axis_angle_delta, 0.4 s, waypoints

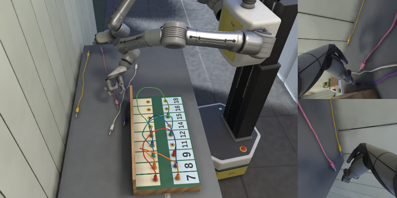R 762 -408 68, 7 -71 -70, 100 6 5, 11, tips 17 31 122, 18 70 124, 6 47 80, -11 44 71. L 735 84 68, 1 71 -71, -100 -4 -5, 11, tips 16 -31 122, 18 -70 123, 7 -47 80, -11 -44 71. Base. Camera 800 1114 1056, -16 -69 -71, -97 22 0

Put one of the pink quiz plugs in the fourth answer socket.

right position: 0.2 -0.3 -6.3; rotation: 0.11 0.16 0.98 0.5; gripper: 1.1; thumb: 0.0 0.0 0.0; index: 0.0 -0.1 0.0; middle: 0.0 0.0 -0.1; ring: 0.0 0.0 -0.1
left position: 0.4 -0.3 -6.3; rotation: 0.23 0.02 -0.97 0.4; gripper: 1.1; thumb: 0.0 0.0 0.0; index: 0.0 0.0 0.0; middle: 0.0 0.0 0.0; ring: 0.0 0.0 -0.1
base: 0.0 0.0 0.0
